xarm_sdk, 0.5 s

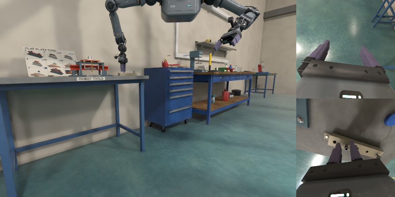R -78 -532 915, 0 0 -100, -96 27 0, 28. L 478 187 1028, 53 -58 -62, -80 -59 -12, 94. Base. Camera 1380 -194 869, -99 -6 -16, -6 100 -1
right.set_servo_cartesian([-77.9, -531.8, 914.7, 180.0, -0.1, -105.6])
right.set_gripper_position(252)
left.set_servo_cartesian([477.9, 187.1, 1028.0, -169.0, -51.1, -62.0])
left.set_gripper_position(850)
base.move(0.0, 0.0, 0.0)

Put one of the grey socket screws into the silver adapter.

right.set_servo_cartesian([-78.0, -532.0, 914.9, 180.0, -0.2, -105.6])
right.set_gripper_position(0)
